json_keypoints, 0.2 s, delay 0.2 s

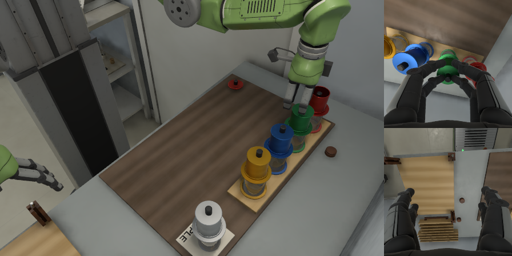R 344 -304 214, 0 0 -100, 0 100 0, 126, tips 18 -74 147, 18 74 147, -18 74 147, -18 -74 147. L 563 310 173, 0 0 -100, -28 96 0, 10, tips 19 14 146, 18 -12 146, -18 -14 147, -18 15 146. Base. Camera 786 -260 702, -50 46 -73, 72 70 -5
{"right": {"points": [344.0, -304.2, 334.1, 343.8, -377.2, 214.1, 343.8, -231.1, 214.1], "thumb": [18.4, -73.8, 146.7], "index": [18.4, 73.7, 146.7], "middle": [-18.4, 73.7, 146.7], "ring": [-18.4, -73.7, 146.7]}, "left": {"points": [562.9, 309.7, 292.9, 558.8, 324.0, 172.9, 567.2, 295.5, 172.9], "thumb": [18.6, 13.9, 146.0], "index": [18.4, -11.8, 145.8], "middle": [-18.4, -14.0, 146.6], "ring": [-18.4, 15.2, 146.3]}, "base": [0.0, 0.0, 0.000]}

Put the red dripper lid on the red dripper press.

{"left": {"points": [562.3, 310.1, 293.9, 556.6, 330.2, 174.0, 568.2, 290.4, 173.9], "thumb": [18.6, 19.0, 146.1], "index": [18.4, -18.7, 146.4], "middle": [-18.4, -20.0, 146.6], "ring": [-18.4, 19.2, 146.2]}, "base": [0.1, -0.1, 0.000]}
